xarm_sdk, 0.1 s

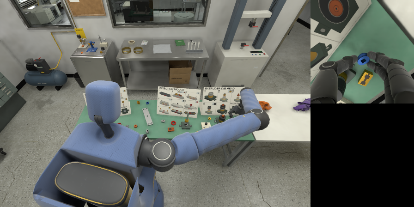R 787 -801 831, 0 -1 -100, -64 -77 0, 25, tips 0 -24 176, 15 23 177, -15 25 178. Base. Camera -201 -302 2012, 64 19 -74, 25 -97 -3
arm.set_servo_cartesian([786.9, -801.4, 831.4, 179.8, -0.3, -39.6])
arm.set_gripper_position(141)
arm.move_thumb(0.0, -23.9, 176.3)
arm.move_index(15.2, 22.9, 177.4)
arm.move_middle(-15.2, 24.8, 177.7)
base.move(0.0, 0.0, 0.0)

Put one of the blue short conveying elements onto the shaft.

arm.set_servo_cartesian([786.5, -799.6, 841.8, 179.8, -0.3, -39.6])
arm.set_gripper_position(59)
arm.move_thumb(0.0, -16.8, 173.6)
arm.move_index(15.2, 18.5, 176.0)
arm.move_middle(-15.2, 18.9, 176.1)
base.move(0.1, 0.1, 0.0)
